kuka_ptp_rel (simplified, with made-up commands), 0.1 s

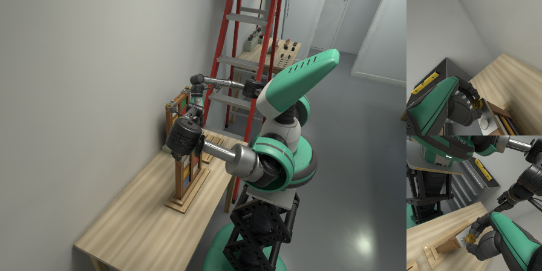R joints 76 45 -64 96 114 -91 -66, 414 -109 370, 1 0 -100, -47 88 -1, 17, tips 15 30 125, 24 64 126, 6 62 125, -10 43 56, -22 42 51. L joints 117 24 -115 108 98 -107 163, 399 124 343, 0 1 -100, -4 -100 -1, 17, tips 15 -28 124, 24 -61 125, 6 -60 125, -10 -43 56, -22 -42 51. Torso joints 365. Base. Camera -33 886 1158, 30 -72 -62, -90 -43 5

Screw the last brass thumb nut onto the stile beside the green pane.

R: PTP_REL {A1 -0.58, A2 -0.33, A3 -0.23, A4 0.13, A5 -0.13, A6 -0.61, A7 -2.18}
R: GRIP(2.5)
L: GRIP(2.3)
